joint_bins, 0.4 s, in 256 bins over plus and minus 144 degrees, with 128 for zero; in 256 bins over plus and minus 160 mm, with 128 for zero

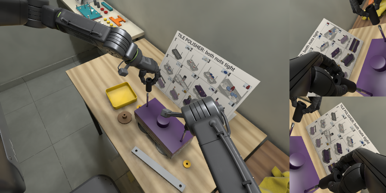R joints 52 43 -78 107 35 -54 41, 508 -98 236, 2 0 -100, 87 50 1, 16, tips 13 24 104, 20 51 105, 5 53 105, -8 35 47, -18 35 43. L joints 53 45 -79 109 34 -54 42, 503 112 237, 3 3 -100, -87 50 -1, 15, tips 13 -24 105, 20 -50 105, 5 -53 105, -9 -36 47, -18 -35 43. Torso joints 941. Base. Camera 213 -239 724, 38 49 -79, 80 -60 0

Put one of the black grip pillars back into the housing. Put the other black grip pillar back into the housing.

127 128 128 127 126 129 128 2 128 128 128 128 128 128 128 128 128 128 128 128 128 128 128 127 128 128 127 127 129 128 0 128 128 128 128 128 128 128 128 128 128 128 128 128 128 128 128 128 128 128
